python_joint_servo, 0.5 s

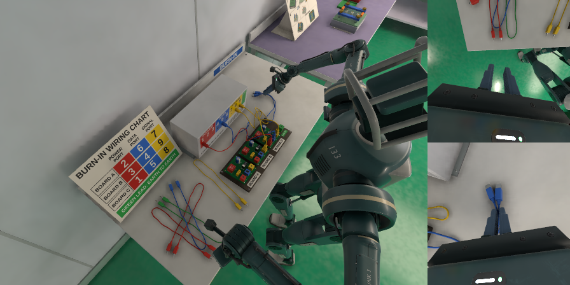R joints 71 106 -111 97 121 -19 -42, 328 -577 27, 57 7 -82, 11 -99 0, 5. L joints -26 104 31 115 103 -83 -7, 382 375 229, 7 -5 -100, -64 -77 -1, 22. Torso joints 419. Base. Camera 400 536 1055, 12 -55 -82, -98 -22 1
right.servo_j([1.242, 1.848, -1.943, 1.700, 2.107, -0.324, -0.740])
right.gripper.move(0.005)
left.servo_j([-0.456, 1.819, 0.533, 2.016, 1.803, -1.450, -0.131])
left.gripper.move(0.022)
torso.move(0.419)
base.move(0.000, 0.000, 0.000)

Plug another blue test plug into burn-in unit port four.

right.servo_j([1.390, 2.121, -2.126, 1.805, 2.207, -0.377, -1.037])
right.gripper.move(0.000)
left.servo_j([-0.457, 1.819, 0.532, 2.016, 1.802, -1.449, -0.131])
